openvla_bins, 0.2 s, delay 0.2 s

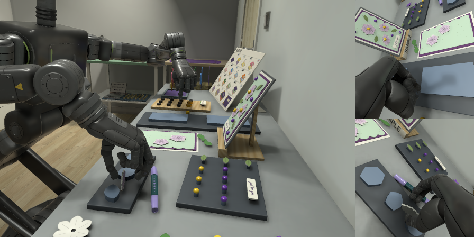R -107 112 536, -3 95 32, 98 -3 18, 32, tips 15 23 125, 23 70 126, 6 70 126, -10 40 66, -21 39 60. L 11 -84 968, -2 95 32, -42 -30 86, 0, tips 21 -44 80, 17 -48 124, 7 -44 74, -10 -40 66, -22 -39 60. Base. Camera 325, 3 -95 -32

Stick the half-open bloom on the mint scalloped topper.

128 128 128 127 130 128 85 128 128 128 128 128 128 128 128 128 128 128 128 128 128 128 128 128 128 128 128 128 0 128 128 128 128 128 128 128 128 128 128 128 128 128 128 128 128 128 128
